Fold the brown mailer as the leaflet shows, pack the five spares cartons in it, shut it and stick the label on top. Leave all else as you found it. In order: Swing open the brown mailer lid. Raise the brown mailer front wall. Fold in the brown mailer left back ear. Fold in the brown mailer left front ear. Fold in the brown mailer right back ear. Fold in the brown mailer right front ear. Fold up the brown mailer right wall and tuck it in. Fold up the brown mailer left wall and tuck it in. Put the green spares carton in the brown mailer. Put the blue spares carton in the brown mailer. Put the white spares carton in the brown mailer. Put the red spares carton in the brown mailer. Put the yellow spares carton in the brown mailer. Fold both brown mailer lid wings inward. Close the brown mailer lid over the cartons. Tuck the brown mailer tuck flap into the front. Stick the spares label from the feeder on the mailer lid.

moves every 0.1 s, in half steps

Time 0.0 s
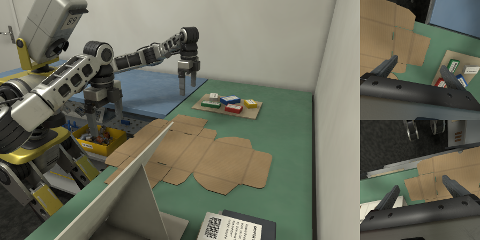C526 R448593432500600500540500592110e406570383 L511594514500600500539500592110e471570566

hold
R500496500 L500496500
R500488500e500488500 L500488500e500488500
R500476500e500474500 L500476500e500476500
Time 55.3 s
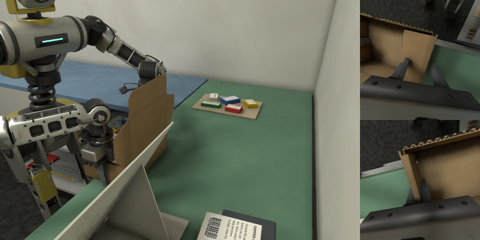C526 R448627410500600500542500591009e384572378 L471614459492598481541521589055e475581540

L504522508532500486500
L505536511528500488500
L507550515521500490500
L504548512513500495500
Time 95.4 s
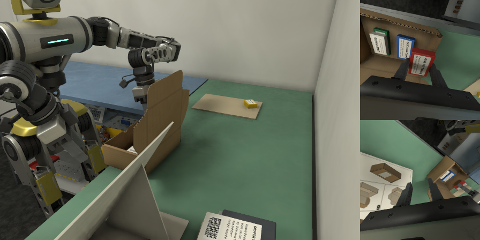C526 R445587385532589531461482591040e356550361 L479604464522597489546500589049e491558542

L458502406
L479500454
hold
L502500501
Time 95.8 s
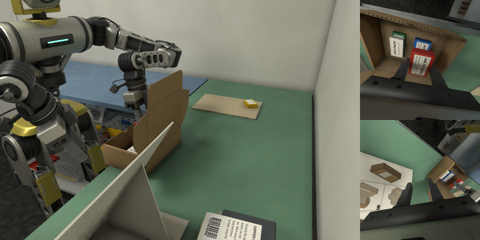C526 R445587386532589532461482590040e356550361 L475605455522597489546500589049e492561527

hold
L507512497
L516534494
L517554493
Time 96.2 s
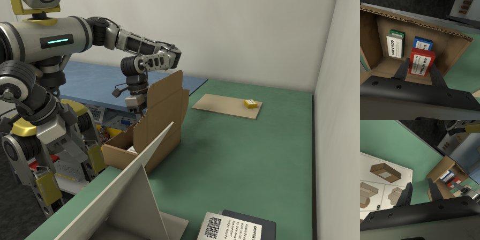C526 R445587385532589532461482590040e356550361 L477608455522597489546500589049e492562527

L509560494
L501550498
L500536500
L500520500
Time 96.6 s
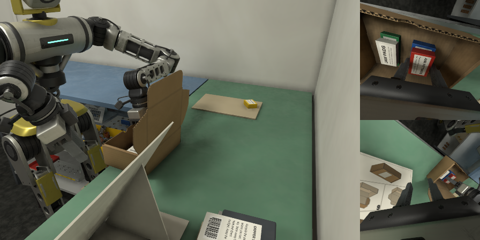C526 R445587385532589532461482590040e356550361 L478619454522597489546500589049e490567528

hold
hold
hold
L500500500500500500514
L500500500500500500511
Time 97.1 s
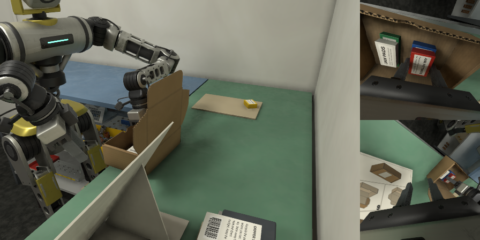C526 R445587385532589532461482590040e356550361 L478620454522597489546500589051e490567528

hold
hold
L501492503
L498456511
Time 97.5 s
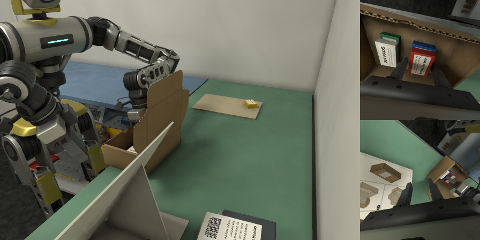C526 R445587385532589532461482590040e356550361 L478619454521597489546500589060e490567529

L499422523499496497500e515460510
L514432546499472484500
L533460569496444471500
L546480585495428462500e503484531
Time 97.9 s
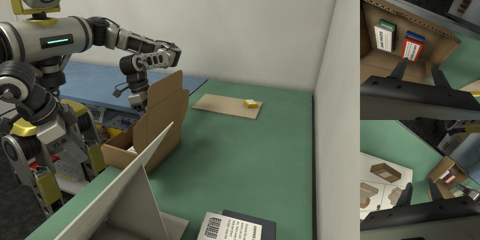C526 R445587385532589532461482590040e356550361 L481606463534594493527498596060e492561533

L553488595496426461500e511458534
L567492597497438466500e511442551
L581496597497454476500e498452577
L598500594499474487500e482466604
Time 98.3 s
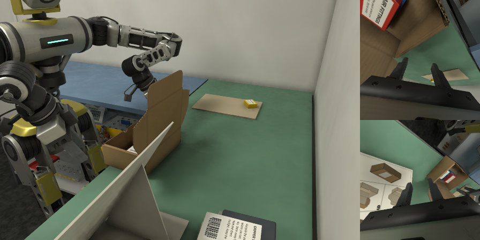C526 R445587385532589532461482590040e356550361 L495604484555583510482500598060e493552544

L610504591e468470614
L620504587e458476610
L622504587e455480593
L621504588e459478574
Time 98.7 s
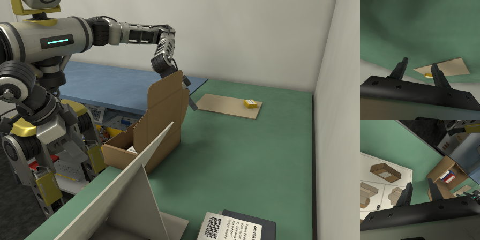C526 R445587385532589532461482590040e356550361 L516605501556582513478500598060e484547567

L621504586
L621506586
L621506586
L621504586
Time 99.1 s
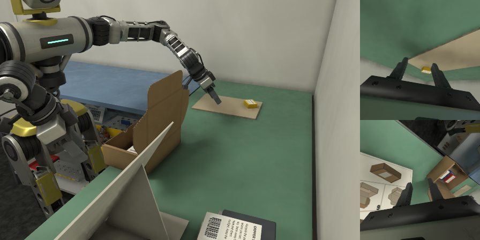C526 R445587385532589532461482590040e356550361 L545607522556582513478500598060e479544575

L621504586
L621506586
L619508582e527504465
L602516568
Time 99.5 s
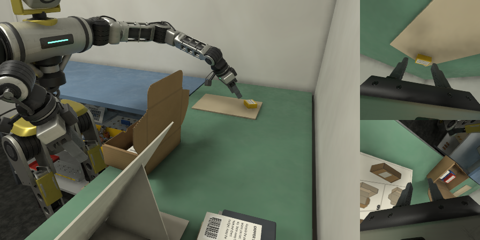C526 R445587385533589532461482590040e356550361 L568607539556582513478500598060e481545571

L579520552
L542518527
hold
hold
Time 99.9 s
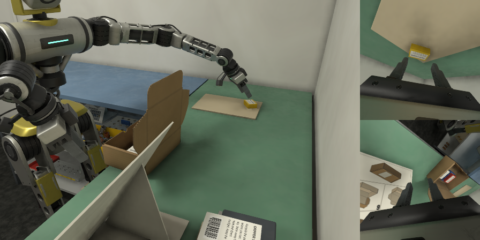C526 R445587385532589532461482590040e356550361 L582611549556582513478500598060e485547565

hold
hold
hold
L499502497
L501504496
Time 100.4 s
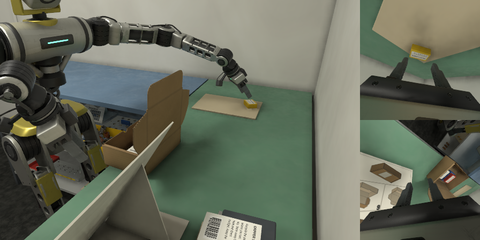C526 R445587385532589532461482590040e356550361 L582611548556582513478500598060e485547565

hold
hold
hold
L500500500500500500518
hold
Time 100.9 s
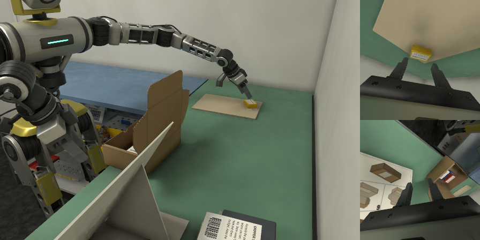C526 R445587385532589532461482590040e356550361 L582611548556582513478500598074e485547565

hold
hold
L509516501500506500500
L527546504499514502500
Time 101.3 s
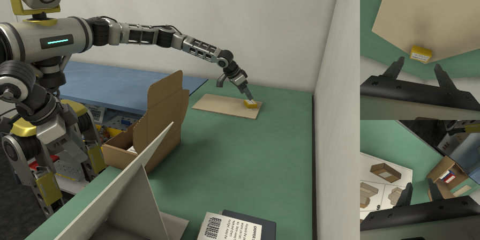C526 R445587385533589532461482590040e356550361 L583613548557582511481500598078e486548564

L534562504499516502500
L531556504
L519536504
hold
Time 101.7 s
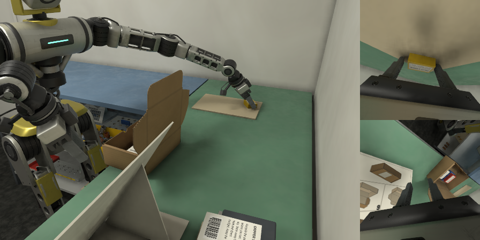C526 R445587385532589532461482590040e356550361 L588624549557582507487500599078e489555553

L503502499
hold
hold
L500500500500500500474
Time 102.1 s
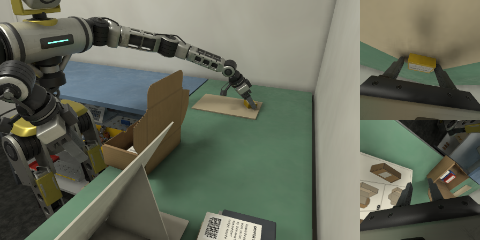C526 R445587385532589532461482590040e356550361 L589624549557582507487500599078e489556552

hold
hold
hold
L491484499
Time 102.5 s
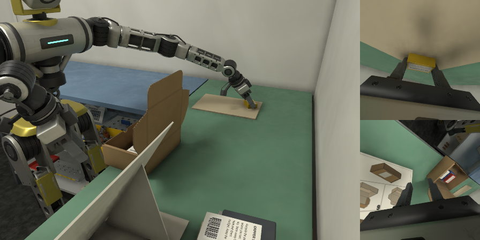C526 R445587385532589532461482590040e356550361 L588623549557582507487500599059e489556552

L475458497500500500493
L459438493
L439440480500500500500
L423452464
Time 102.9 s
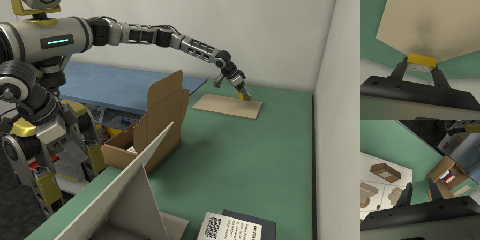C526 R445587385532589532461482590040e356550361 L578612545557582508487500599059e484548567

L402468445
L385480430
L378488423
L378490420e482488522
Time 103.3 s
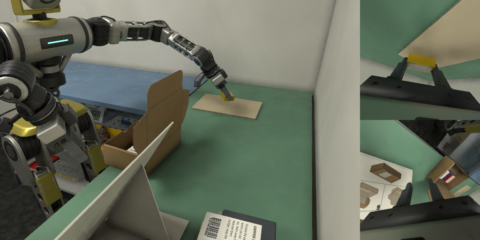C526 R445587385532589532461482590040e356550361 L554607531557582507487500599059e476544578

L376492419e494488508
L375490421e503496495
L375492421
L375492421
